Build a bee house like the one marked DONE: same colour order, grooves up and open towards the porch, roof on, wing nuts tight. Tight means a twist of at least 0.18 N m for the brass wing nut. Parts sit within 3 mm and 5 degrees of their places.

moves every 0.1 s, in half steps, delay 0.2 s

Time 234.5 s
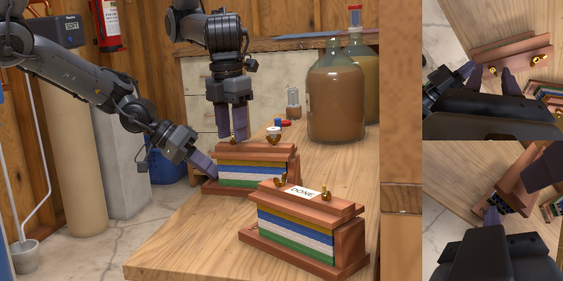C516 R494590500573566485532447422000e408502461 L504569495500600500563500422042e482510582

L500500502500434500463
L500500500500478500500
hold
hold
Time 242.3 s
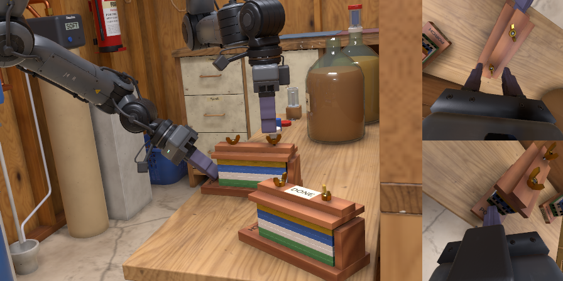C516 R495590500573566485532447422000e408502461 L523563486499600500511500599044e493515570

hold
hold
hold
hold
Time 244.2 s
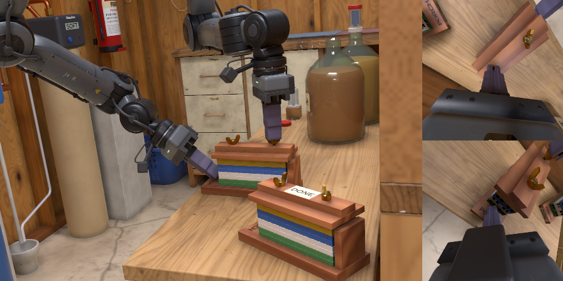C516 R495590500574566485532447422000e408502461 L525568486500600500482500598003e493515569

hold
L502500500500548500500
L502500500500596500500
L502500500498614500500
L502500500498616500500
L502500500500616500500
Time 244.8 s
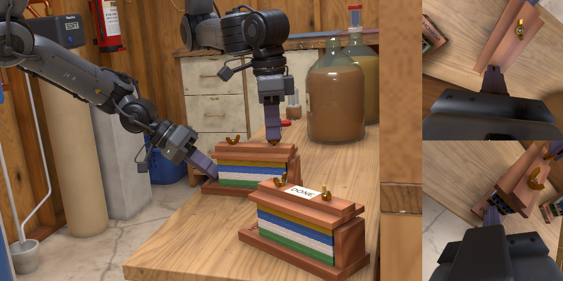C516 R495590500574566485532447422000e408502461 L525568486500600500518500598003e491515569

L502500500500614500500
L502500500500614500500
L502500500500614500500
L500500500500614500500
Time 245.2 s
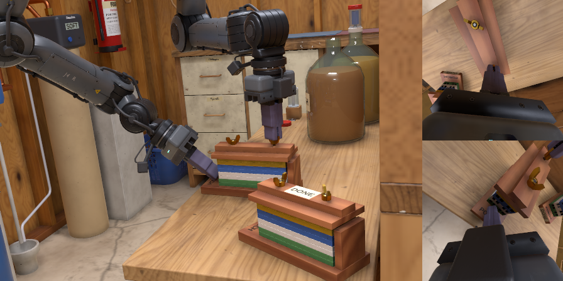C516 R495590500574566485532446422000e408502461 L525568486500600500581500558003e485515567

L500500500500614500500
L500500500500616500500
L500500500500614500500
L500500500500614500500
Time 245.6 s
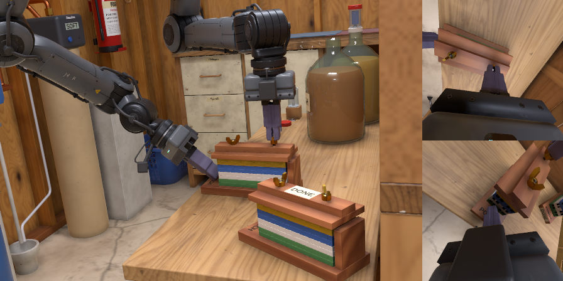C516 R495590500574566485532447422000e408502461 L525568486500600500597500475003e481515564

L500500500500614500500
L500500500500614500500
L500500500500614500500
L500500500500612500500
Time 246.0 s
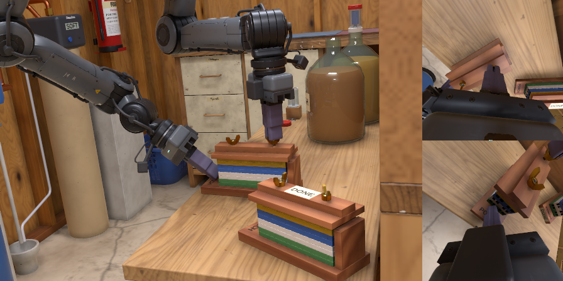C516 R495590500574566485532447422000e408502461 L525569486500600500532500405003e477515559

L500500500500612500500
L500500500500614500500
L500500500500614500500
L500500500500614500500e491498478
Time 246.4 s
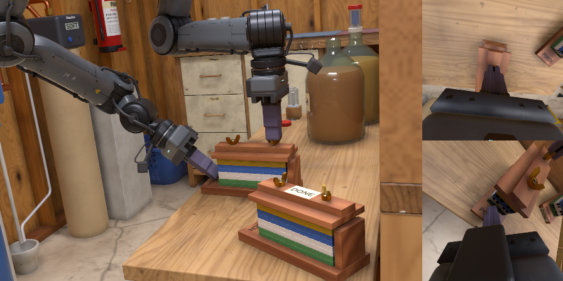C516 R495590500574566485532447422000e408502461 L525569485500600500448500414003e474515552

L500500502500606500539
L500500502500564500500
L500500502500522500500
hold
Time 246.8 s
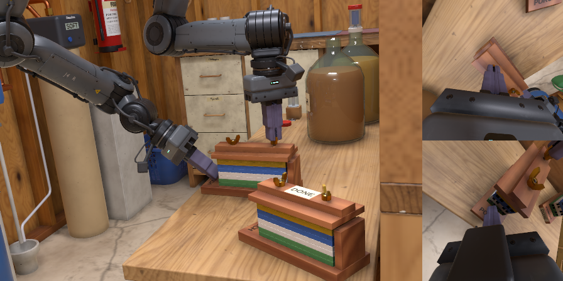C516 R495590500574566485532447422000e408502461 L525569485500600500401500483003e472515546

hold
hold
L500500500
hold
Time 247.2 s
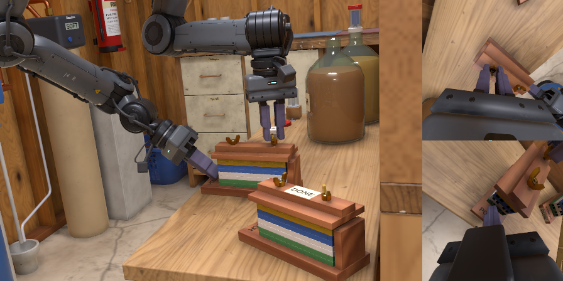C516 R495590500574566485532447422000e408502461 L525569486500600500400500493024e471515545

L500500500500492500500
L500500500500450500500
L500500500500406500500
L500500502500388500500
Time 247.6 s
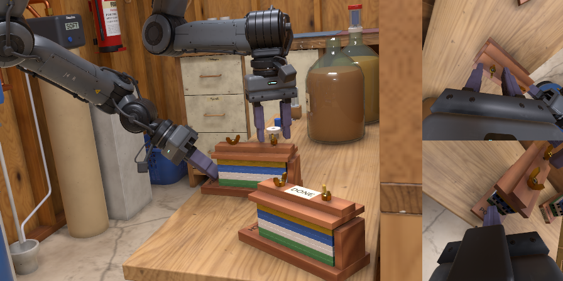C516 R495590500574566485532447422000e408502461 L525569485500600500400500490042e472515545

L500500502500384500500
L500500500500382500500
L500500500500382500500
L500500500500384500500
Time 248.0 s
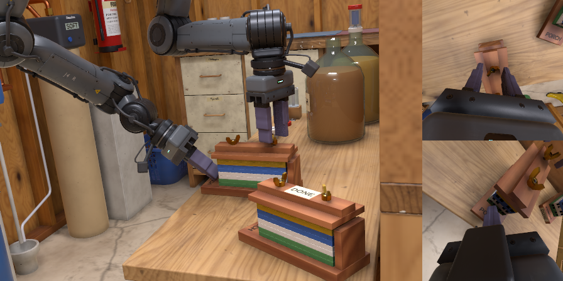C516 R495590500574566485532447422000e408502461 L525569486500600500438500422042e474515552

L500500502500384500500
L500500502500384500500
L500500500500384498500
L500500500500384498500
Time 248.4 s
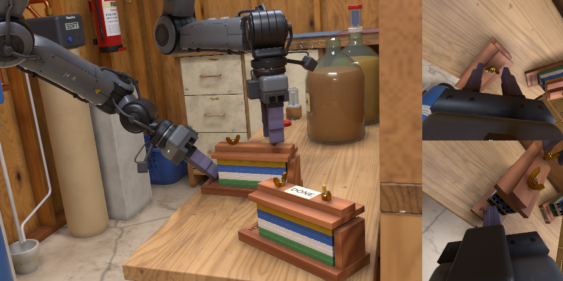C516 R495590500574566485532447422000e408502461 L525569486500600500523500403042e477515559

L500500502500384500500
L500500500500384502500
L500500500500384500500
L500500500500384500500
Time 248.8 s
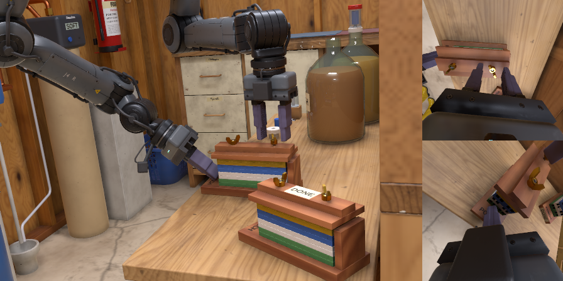C516 R495590500574566485532447422000e408502461 L525569486500600500590500457042e481515564

L500500500500384500500
L500500500500386500500
L500500502500386500500
L499500502500384500500
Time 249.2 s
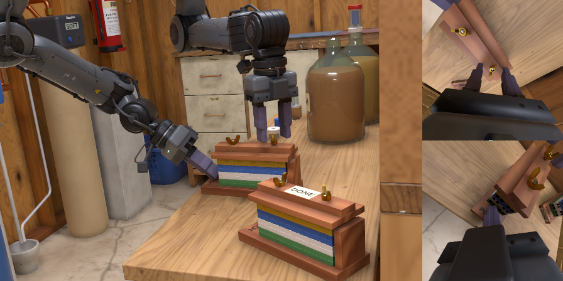C516 R495590500574566485532447422000e408502461 L525569485500600500590500544042e486515567

L500500500500384500500
L500500500500384500500
L500500500500384500500
L500500500500384500500
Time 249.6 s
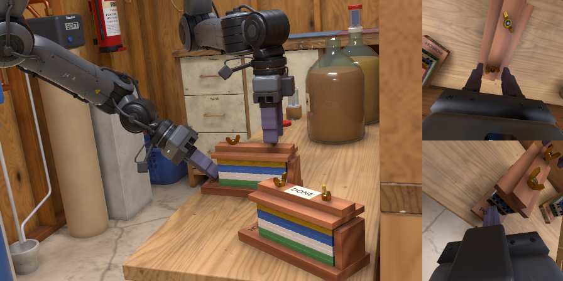C516 R495590500574566485532447422000e408502461 L525569486500600500522500597042e491515569

L500500502500384500500
L500500502500384500500
L500500500500384500474
L500500500500384500500e542498488
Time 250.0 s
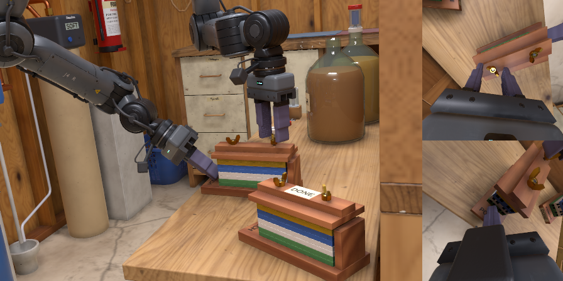C516 R495590500574566485532447422000e408502461 L525569486500600500437500578042e498515569

L500500500500392500460
L500500500500434500460
L500500500500478500463
hold
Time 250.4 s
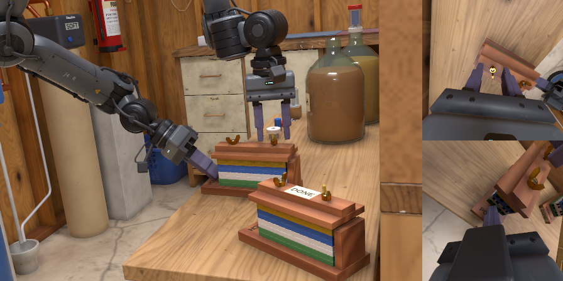C516 R495590500574566485532447422000e408502461 L525568485500600499401500512042e506515566

hold
hold
hold
hold
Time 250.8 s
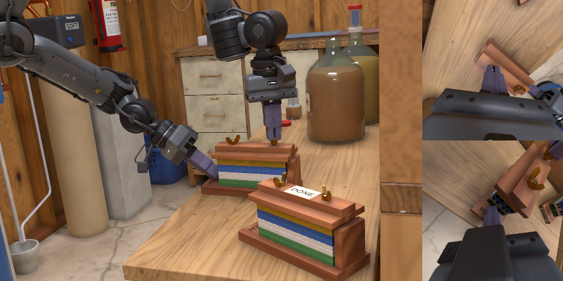C516 R495590500574566485532447422000e408502461 L525569485500600500400500492003e507515566

L500500502500550500500
L500500502500598500500
L500500502502614500500
L500500502502616500500
L500500502500614500500
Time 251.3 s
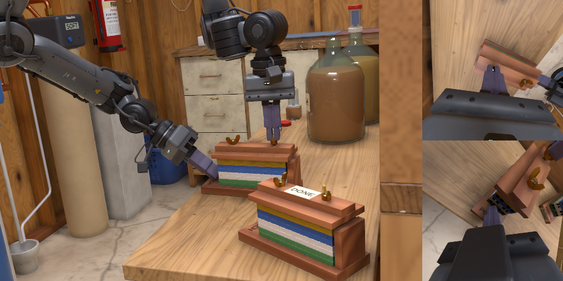C516 R495590500574566485532447422000e408502461 L525569485500600499402500519003e503515567

L500500500500614500500
L502500500500616500500
L502500500500616500500
L502500500500616500500
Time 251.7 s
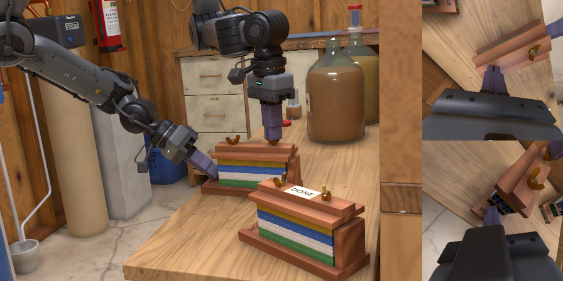C516 R495590500574566485532447422000e408502461 L525569485500600500462500592003e496515569

L502500500500614500500
L502500500500614500500
L502500500500616500500
L502500500500616500500
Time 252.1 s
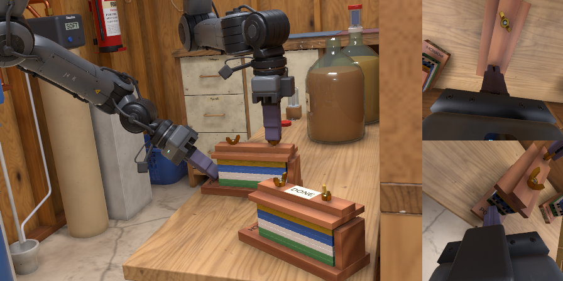C516 R495590500574566485532446422000e408502461 L525569486499600500548500588003e490515568

L502500500500614500500
L500500500500614500500
L500500500500616500500
L500500500500616500500
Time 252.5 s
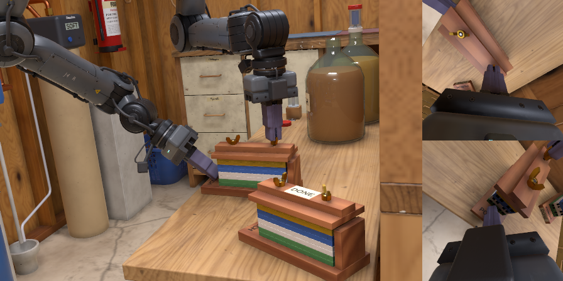C516 R495590500574566485532447422000e408502461 L525569486500600501598500518003e485515567

L500500500500614500500
L500500500500614500500
L500500500500614500500
L500500500500614500500
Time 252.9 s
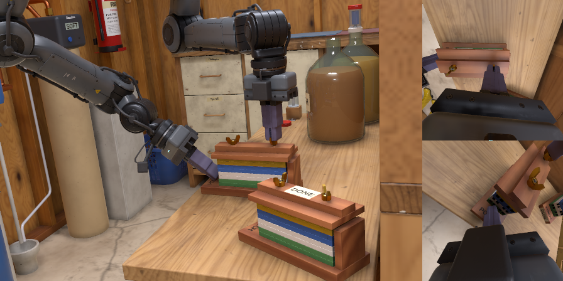C516 R495590500574566485532447422000e408502461 L525569486500600500576500435003e481515563

L500500500500616500500
L500500500500616500500
L500500500500614500500
L500500500500614500500
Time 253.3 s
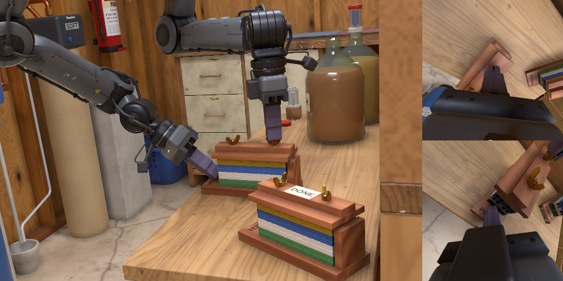C516 R495590500574566485532447422000e408502461 L525569486500600500509500400003e477515558

L500500500500616500500
L500500500500616500500
L500500500500606500539
L500500502500566500500
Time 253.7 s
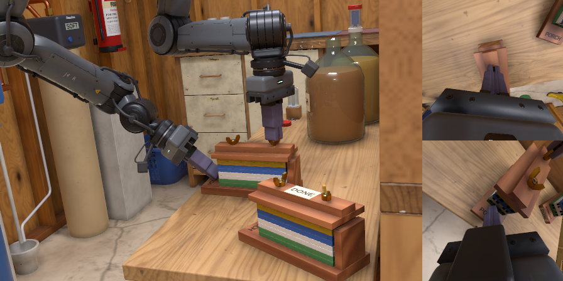C516 R495590500574566485532447422000e408502461 L525569485500600500421500439003e474515550

hold
hold
L500500502500500500500
L500500500
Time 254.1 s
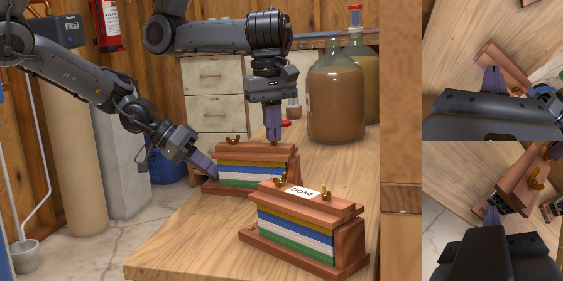C516 R495590500574566485532447422000e408502461 L525569485500600499401500485003e472515546

hold
hold
L500500500500492500500
L500500500500450500500
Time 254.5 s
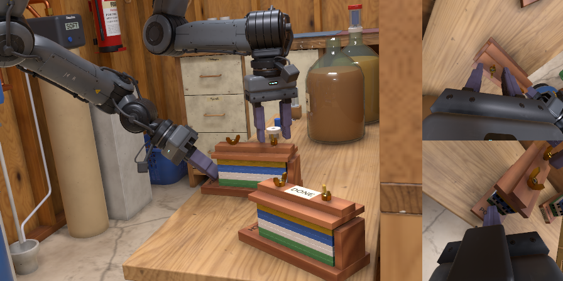C516 R495590500574566485532447422000e408502461 L525569485500600500401500486042e472515546

L500500502500406500500
L500500502500386500500
L500500500500382500500
L500500500500384500500
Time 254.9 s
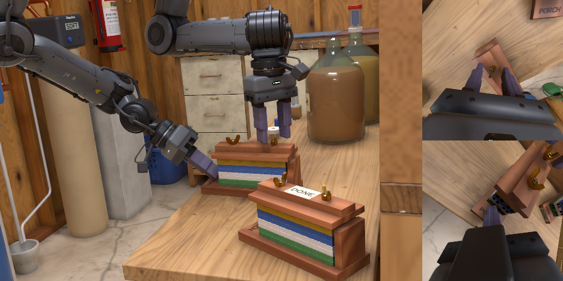C516 R495590500574566485532447422000e408502461 L525569485500600500413500451042e473515549

L500500502500384500500
L500500502500384500500
L500500500500384500500
L500500500500384500500
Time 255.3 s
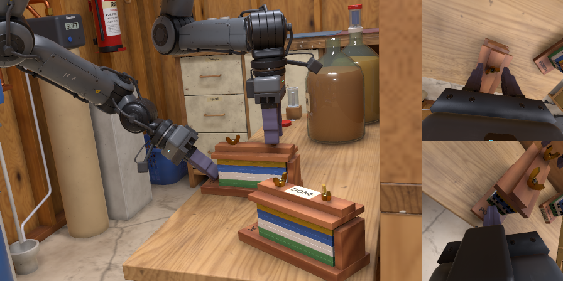C516 R495590500574566485532447422000e408502461 L525569486500600500485500401042e476515556

L500500500500384500500
L500500500500384500500
L500500500500384500500
L500500502500384500500
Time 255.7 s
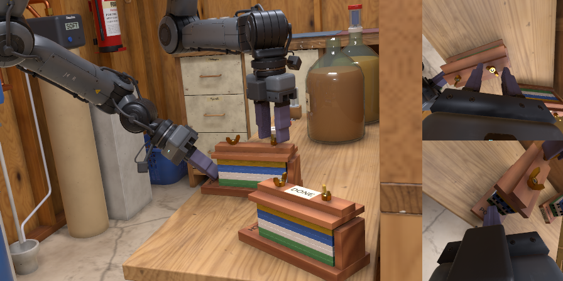C516 R495590500574566485532447422000e408502461 L525569485500600500568500426042e479515562

L500500502500384500500
L500500500500384500500
L498500500500384500500
L500500500500384500500
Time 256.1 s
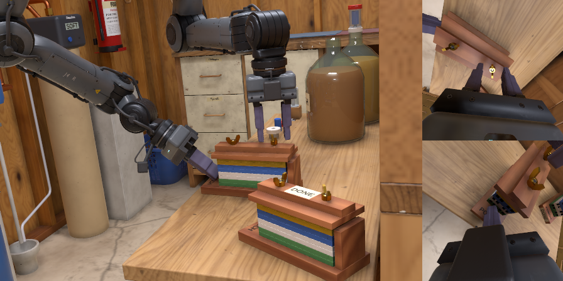C516 R495590500574566485532447422000e408502461 L525569486500600500600500496042e484515566

L500500500500384500500
L500500500500384500500
L500500500500384500500
L500500502500384500500
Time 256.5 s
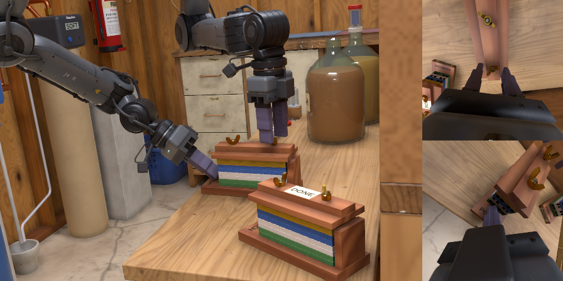C516 R495590500574566485532447422000e408502461 L525569485500600500557500582042e489515568

L500500502500384500500
L500500500500384502500
L500500500500384502500
L500500500500384500500
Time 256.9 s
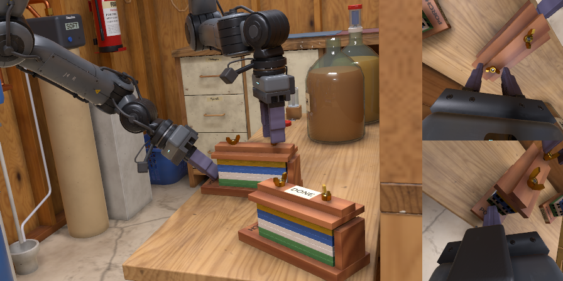C516 R495590500574566485532447422000e408502461 L525569485500600500482500598042e495515569

L500500502500384500474
L500500500500384500500
L500500500502392500460e544498488
L500500502502434500463
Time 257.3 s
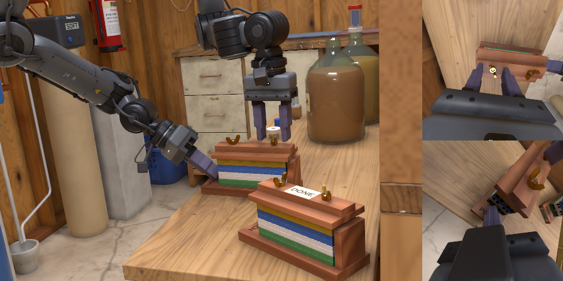C516 R495590500574566485532447422000e408502461 L525569486500600499412500547042e501515567

L500500502500478500500
hold
hold
hold
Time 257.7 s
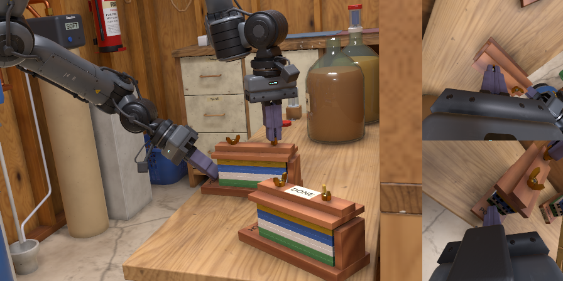C516 R495590500574566485532447422000e408502461 L525569485500600500401500485003e507515566

L500500500500550500500
L500500500500600500500
L500500500500616500500
L500500500500616500500
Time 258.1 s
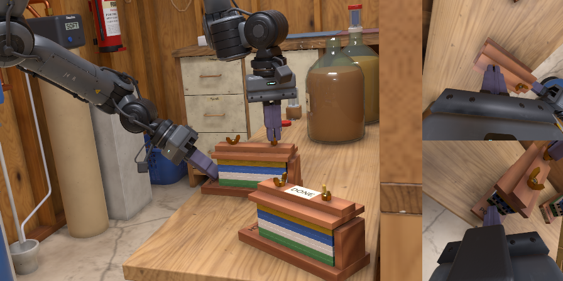C516 R495590500574566485532447422000e408502461 L525569485500600500400500501003e506515566

L500500500500616500500
L500500500500618500500
L500500500500618500500
L500500500500616500500
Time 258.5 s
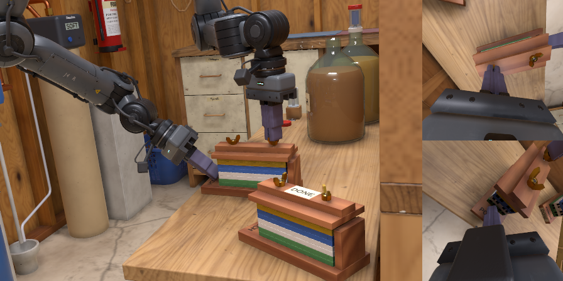C516 R495590500574566485532447422000e408502461 L525569486500600500447500585003e498515568

L500500500500616500500
L500500500500616500500
L500500500500616500500
L500500500500616500500
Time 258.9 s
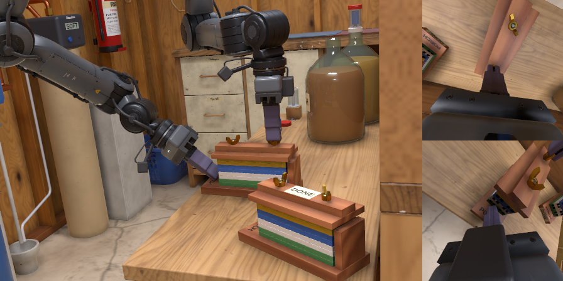C516 R495590500574566485532447422000e408502461 L525569486500600500523500597003e492515569

L500500500500616500500
L500500500500616500500
L500500498500616500500
L500500498500616502500
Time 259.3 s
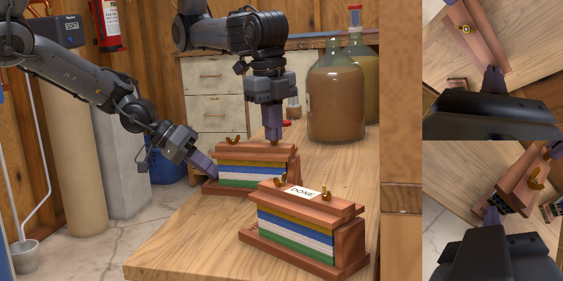C516 R495590500574566485532447422000e408502461 L525569486500600500594500533003e486515568

L500500500500618502500
L500500500500618500500
L500500500500616500500
L500500500500616500500
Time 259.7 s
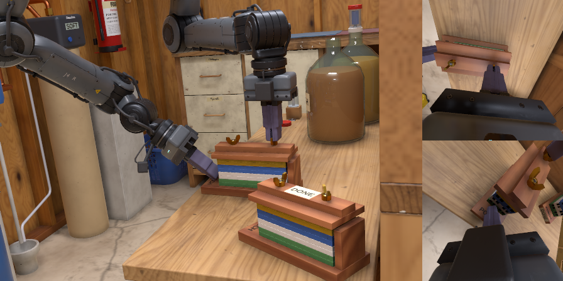C516 R495590500574566485532447422000e408502461 L525569486500600500584500446003e481515564

L500500500500616500500
L500500500500616500500
L500500500500616500500
L500500500500616500500
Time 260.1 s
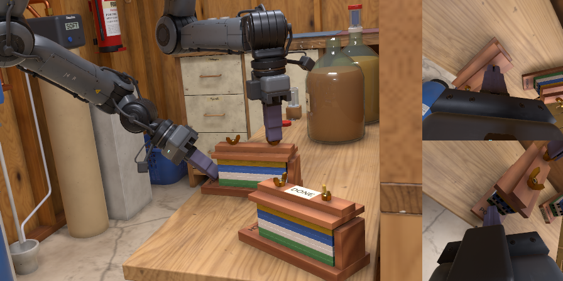C516 R495590500574566485532447422000e408502461 L525569486500600500511500401003e477515559

L500500500500616500500
L500500500500616500500
L500500500500616500500
L500500500500608500539
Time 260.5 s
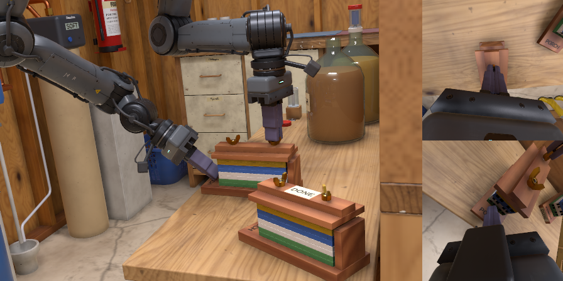C516 R495590500574566485532447422000e408502461 L525569485500600500429500429003e474515552

L500500500500568500500
hold
hold
L500500500500500500500
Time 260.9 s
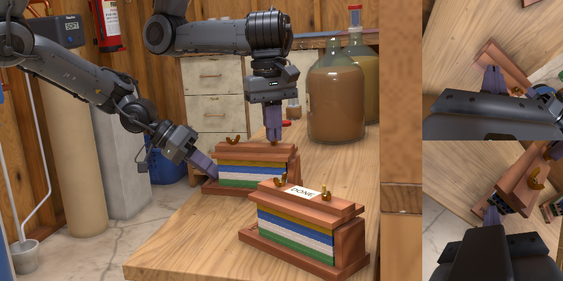C516 R495590500574566485532447422000e408502461 L525569485500600500401500484003e472515545

hold
hold
L500500502
L500500502500492500500
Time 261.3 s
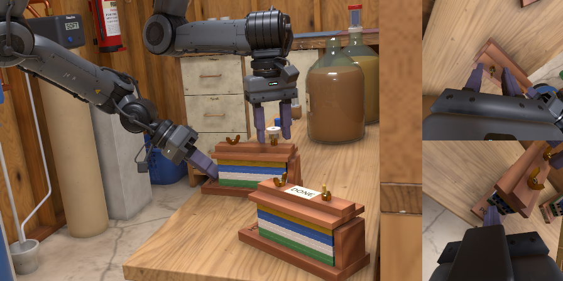C516 R495590500574566485532447422000e408502461 L525569485500600500401500486042e472515545

L500500502500450500500
L500500500500406500500
L500500500500386500500
L500500500500384500500
